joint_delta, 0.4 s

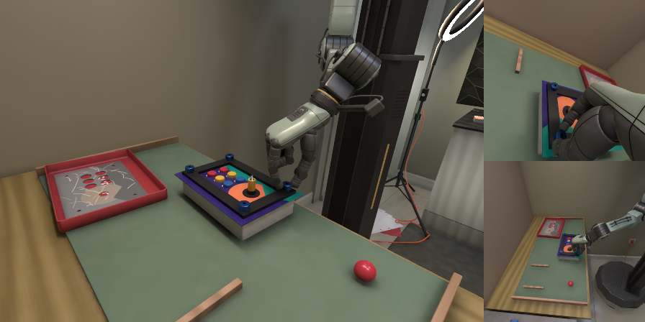R joints -62 9 86 -34 -81 70, 410 401 894, 0 1 -100, 99 -10 0, 6, tips 20 39 149, 21 74 150, 8 54 76, -13 52 68. Torso joints 813. Base. Camera 647 860 1166, -26 -87 -41, -96 27 3

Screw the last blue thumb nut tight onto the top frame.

R479601359476333785494t501511497i502488496m500499500r500499500 B500500500
